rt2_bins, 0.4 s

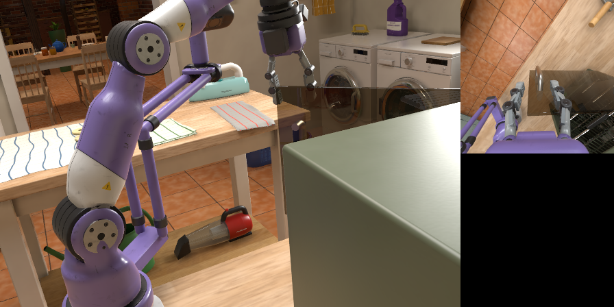R 197 322 286, 9 11 -99, 99 -8 8, 46. Camera 367 -392 478, -36 86 -36, 93 34 -11

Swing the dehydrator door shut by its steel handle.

0 135 124 102 98 144 113 175
